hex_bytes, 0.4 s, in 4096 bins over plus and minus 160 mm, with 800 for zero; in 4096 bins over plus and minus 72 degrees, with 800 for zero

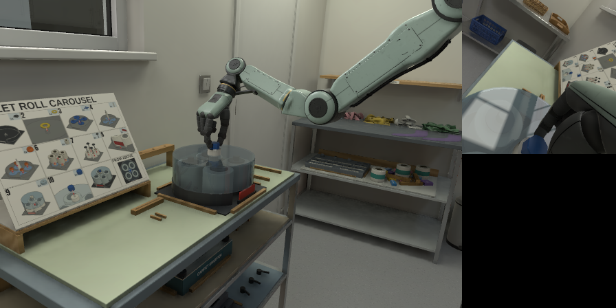R -41 286 1139, 1 100 -1, -67 0 -74, 15, tips 19 31 148, 20 79 150, 8 52 81, -13 49 72. Base. Camera 1342, 1 27 96, 100 -5 0

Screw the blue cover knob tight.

7FC8048048007F7BFEFF38008008008008008008018077DF80080B7E1800800800
